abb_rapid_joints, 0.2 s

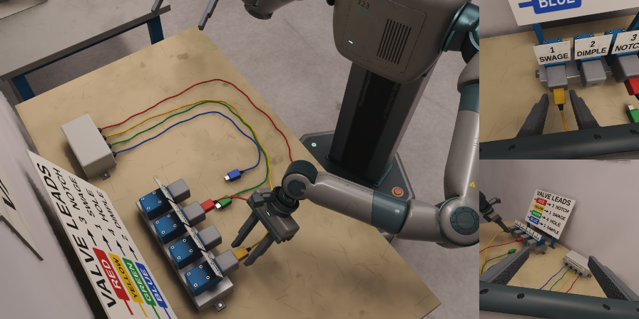R joints -24 31 82 144 -82 80 -17, 337 -490 1125, 93 23 -28, 26 -96 8, 128. L joints 69 22 -80 100 -138 75 58, 709 1 901, 54 -20 -82, -35 -94 0, 46. Torso joints 719. Camera 1082 281 2044, -43 -33 -84, -59 80 -1
T_ROB_R: MoveAbsJ [-23.7,30.6,82.0,143.9,-82.4,80.0,-16.5], vmax, fine, tool0;
T_ROB_R: g_MoveTo 128.0;
T_ROB_L: MoveAbsJ [69.1,22.3,-79.8,100.4,-137.8,75.0,57.5], vmax, fine, tool0;
T_ROB_L: g_MoveTo 45.8;
Set_torso [718.7];

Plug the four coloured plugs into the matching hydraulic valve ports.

T_ROB_L: MoveAbsJ [70.1,23.0,-79.1,103.0,-136.9,77.2,58.4], vmax, fine, tool0;
